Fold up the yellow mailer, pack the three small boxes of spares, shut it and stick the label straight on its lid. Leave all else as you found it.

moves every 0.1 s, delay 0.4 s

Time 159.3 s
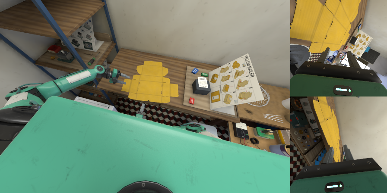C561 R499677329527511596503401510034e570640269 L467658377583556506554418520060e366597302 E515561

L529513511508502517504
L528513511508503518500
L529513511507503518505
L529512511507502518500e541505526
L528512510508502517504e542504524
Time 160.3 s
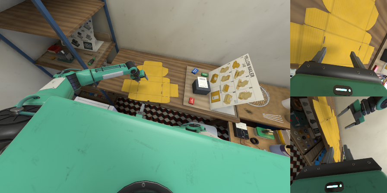C561 R499677329527511596503401510034e570640269 L498673389535591521594465495082e398601330 E515561

L522519508506502513500
L512521504503501508500
L504519500
L499512499
hold
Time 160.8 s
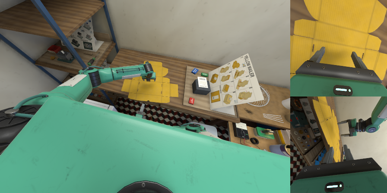C561 R499677329527511596503401510034e570640269 L513681395508594532599495489090e424604339 E515561

hold
hold
L501505499e504500501
L500511498501501500500e504502499
L494508492501506500500
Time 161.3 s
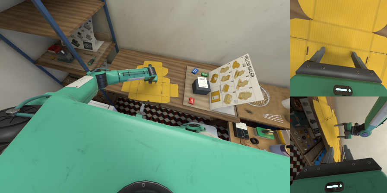C561 R499677329527511596503401510034e570640269 L515688396504594534599500488090e433607338 E515561

L488502486500511500500
L482502481499515501500
L480502478499518501500
L481502480500516501500
L485499484500512501500
